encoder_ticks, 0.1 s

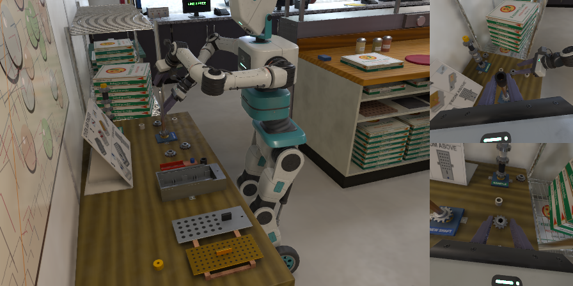R joints 90 69 -120 120 -157 44 82, 531 -308 75, 71 5 -71, 7 -100 0, 50. L joints 93 18 -77 93 -101 60 20, 536 -119 308, 37 -61 -70, -85 -52 0, 27. Torso joints 378. Base. Camera 583 1548 818, -16 -87 -46, -98 20 -3
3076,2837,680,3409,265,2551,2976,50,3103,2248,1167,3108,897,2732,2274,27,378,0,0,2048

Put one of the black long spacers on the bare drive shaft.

3076,2837,680,3409,266,2550,2976,50,3095,2252,1162,3114,888,2725,2277,0,378,0,0,2048
